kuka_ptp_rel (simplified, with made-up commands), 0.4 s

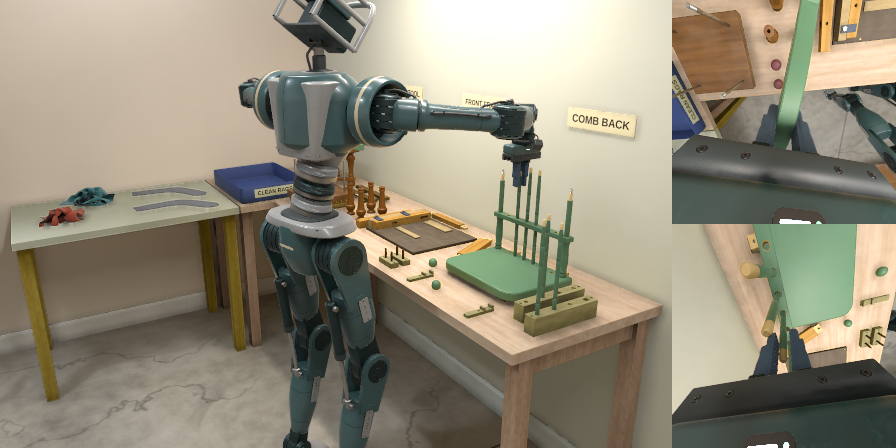R joints 83 49 -88 77 -93 86 133, 538 -330 282, -1 1 -100, -96 27 1, 17. L joints 83 74 -79 85 88 -93 -23, 453 485 345, 1 -1 -100, -56 -83 0, 19. Torso joints 497. Base. Camera -1093 -1319 765, 63 71 -31, 74 -67 -3

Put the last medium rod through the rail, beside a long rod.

R: PTP_REL {A1 5.11, A2 0.84, A3 2.08, A4 1.18, A5 1.92, A6 6.63, A7 0.26}
R: GRIP(27.9)
L: PTP_REL {A1 -0.01, A2 0.06, A3 0.01, A4 0.08, A5 0.01, A6 0.02, A7 0.02}
L: GRIP(0.1)
